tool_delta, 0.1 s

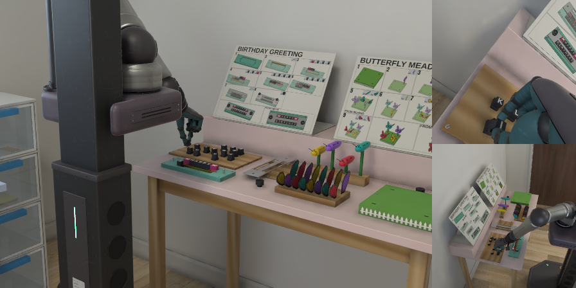R -92 527 1944, 3 100 4, 60 -5 80, 2, tips 15 33 124, 17 57 125, 6 44 63, -10 42 56, -22 41 51. Base. Camera 589, 0 27 96, 100 -2 0

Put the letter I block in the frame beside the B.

R456439499495500501498t502510496i501490497m500501499r499502499l500501500 B500500500
